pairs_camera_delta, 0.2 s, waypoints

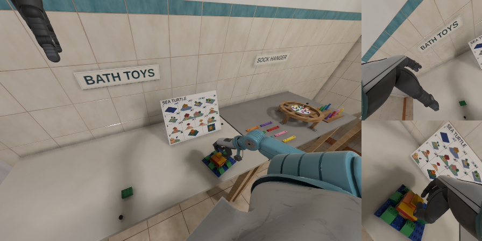R 218 184 663, 0 79 62, -60 -50 63, 8, tips 18 31 107, 18 63 108, 6 44 72. L -246 -136 231, 0 79 62, 63 48 -61, 96, tips 15 12 123, 21 -106 124, 4 -106 125. Base. Camera 634, 0 -79 -62

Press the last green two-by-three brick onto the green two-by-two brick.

R: position x=+0 y=-6 z=-4 rotation rx=+0.0 ry=+0.0 rz=-0.1 grip=+1 thumb thumb_x=+0 thumb_y=-1 thumb_z=+0 index index_x=+0 index_y=+0 index_z=-1 middle middle_x=+0 middle_y=+0 middle_z=+1 | L: position x=+0 y=+0 z=+0 | base forward=+0 left=+0 turn_left=+0.0
